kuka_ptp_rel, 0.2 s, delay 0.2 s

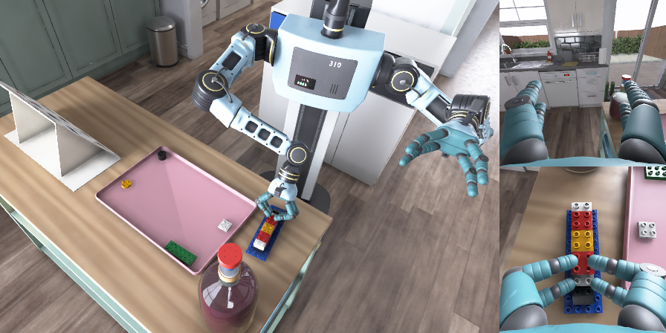R joints 86 14 -111 102 -135 77 18, 498 -11 819, 57 -8 -82, -13 -99 0, 10, tips 19 -13 107, 19 13 106, -19 18 109, -19 -18 109. L joints 12 63 18 132 -121 49 -71, 528 293 1214, 95 -30 -7, -31 -95 -6, 112, tips 19 66 131, 19 -66 131, -19 -66 131, -19 66 131. Torso joints 653. Base. Camera 1054 49 1660, -65 -17 -74, -32 94 6

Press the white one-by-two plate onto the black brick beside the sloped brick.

R: PTP_REL {A1 -0.66, A2 -0.33, A3 -0.46, A4 -0.69, A5 -0.62, A6 -0.46, A7 0.25}
R: GRIP(10.3)
L: PTP_REL {A1 0.01, A2 0.01, A3 -0.06, A4 -0.09, A5 0.03, A6 -0.07, A7 -0.06}
